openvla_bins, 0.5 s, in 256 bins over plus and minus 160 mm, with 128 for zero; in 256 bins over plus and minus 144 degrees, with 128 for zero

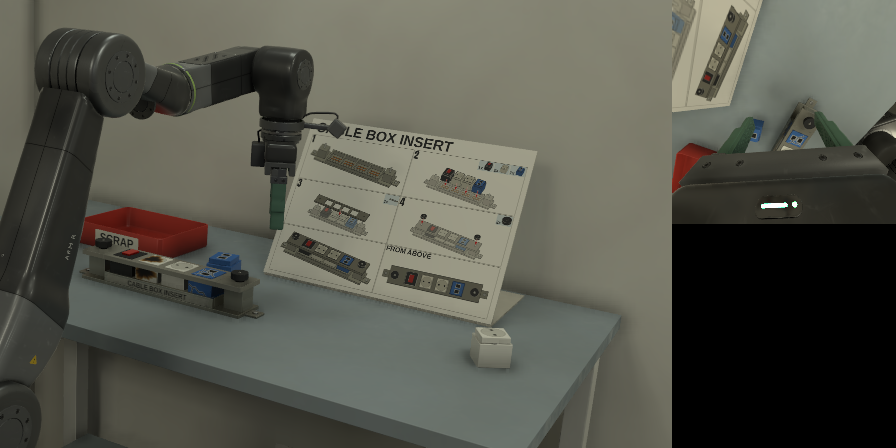R -94 -15 1483, -7 97 24, 7 25 -97, 87. Base. Camera 1352, 8 -97 -24

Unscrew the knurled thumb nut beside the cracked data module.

97 158 100 125 166 138 110 128 128 128
